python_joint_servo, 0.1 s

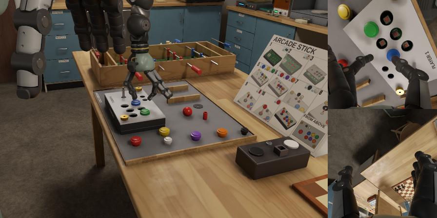R joints -39 139 48 111 -73 32 61, 493 -265 417, 0 0 -100, 0 100 0, 126, tips 0 -75 145, 23 74 147, 0 74 147, -23 74 147. L joints 66 81 -98 119 -54 -14 116, 368 371 94, 9 -13 -99, -99 8 -10, 38, tips 0 29 145, 23 -100 131, 0 -27 146, -23 -93 137. Torso joints 853. Base. Camera 655 -545 507, -20 88 -44, 97 23 2
right.servo_j([-0.683, 2.425, 0.844, 1.936, -1.276, 0.561, 1.063])
right.gripper.move(0.126)
right.move_thumb(0.000, -0.075, 0.145)
right.move_index(0.023, 0.074, 0.147)
right.move_middle(0.000, 0.074, 0.147)
right.move_ring(-0.023, 0.074, 0.147)
left.servo_j([1.144, 1.416, -1.704, 2.071, -0.946, -0.248, 2.023])
left.gripper.move(0.038)
left.move_thumb(0.000, 0.029, 0.145)
left.move_index(0.023, -0.100, 0.131)
left.move_middle(0.000, -0.027, 0.146)
left.move_ring(-0.023, -0.093, 0.137)
torso.move(0.853)
base.move(0.000, 0.000, 0.000)

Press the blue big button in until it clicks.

right.servo_j([-0.684, 2.426, 0.844, 1.935, -1.276, 0.561, 1.063])
left.servo_j([1.131, 1.406, -1.709, 2.058, -0.927, -0.253, 2.013])
left.move_index(0.023, -0.103, 0.129)
left.move_middle(0.000, -0.026, 0.146)
left.move_ring(-0.023, -0.104, 0.128)
